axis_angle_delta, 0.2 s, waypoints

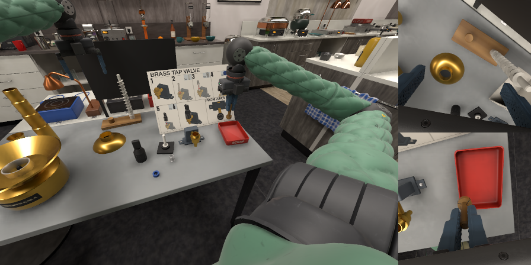R 466 -516 166, 0 1 -100, -36 -93 -1, 11. L 901 -111 282, 0 0 -100, 0 -100 0, 110. Camera 126 -61 477, 60 -50 -63, -64 -77 0

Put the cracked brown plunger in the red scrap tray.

right position: -0.6 -3.2 -6.7; rotation: -0.94 0.24 0.23 1.0; gripper: 0.0
left position: 0.0 0.0 0.0
